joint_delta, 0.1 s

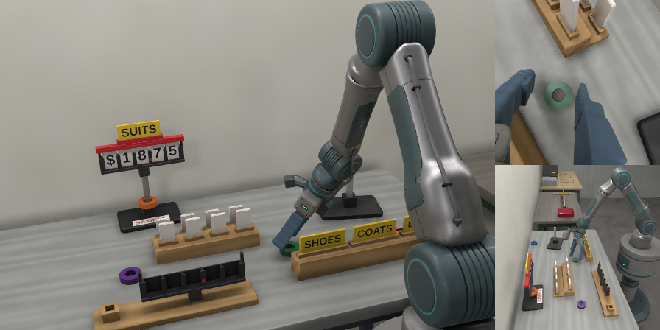R joints 18 33 119 71 23 66, 580 -82 41, 42 25 -87, 50 -87 0, 68. Torso joints 124. Base. Camera -397 604 747, 79 -46 -40, -52 -86 -4

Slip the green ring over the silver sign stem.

R498517502544494454500 B500500500
